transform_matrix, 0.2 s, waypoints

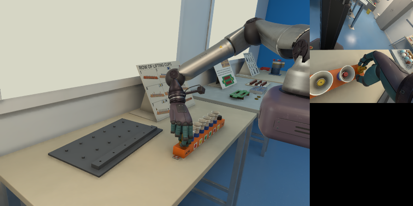R 398 -16 54, 1 0 -100, -70 71 0, 29, tips 14 25 124, 24 70 125, 5 69 125, -9 40 63, -21 39 57. Base. Camera 96 671 418, 51 -81 -29, -84 -55 6
matrix: -0.712 -0.702 0.005 0.398 -0.702 0.712 0.004 -0.016 -0.007 -0.001 -1.000 0.054; gripper: 0.029; thumb: 0.014 0.025 0.124; index: 0.024 0.070 0.125; middle: 0.005 0.069 0.125; ring: -0.009 0.040 0.063; little: -0.021 0.039 0.057
base: 0.000 0.000 0.000

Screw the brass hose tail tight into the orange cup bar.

matrix: 0.215 -0.977 0.002 0.399 -0.977 -0.215 0.003 -0.013 -0.003 -0.002 -1.000 0.054; gripper: 0.030; thumb: 0.015 0.023 0.124; middle: 0.006 0.070 0.125; ring: -0.009 0.040 0.064; little: -0.021 0.039 0.059
base: 0.000 -0.001 0.000
